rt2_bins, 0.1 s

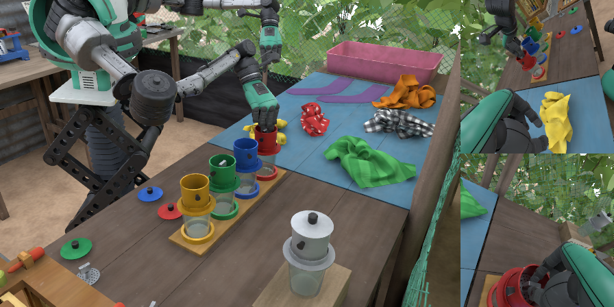R 507 -174 160, 0 0 -100, 57 -82 0, 0, tips 14 37 124, 17 55 126, 6 45 63, -10 43 56, -22 42 51. L 507 197 221, 0 0 -100, 0 100 0, 5, tips 15 -32 124, 15 -61 125, 6 -44 74, -10 -40 66, -21 -39 60. Base. Camera 470 -1146 649, -6 86 -51, 100 6 -1

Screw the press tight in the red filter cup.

0 128 128 128 129 129 127 255 128 128 128 128 128 128 128 128 128 128 128 128 128 128 128 128 128 128 128 128 128 241 128 128 128 128 128 128 128 128 128 128 128 128 128 128 128 128 128 128
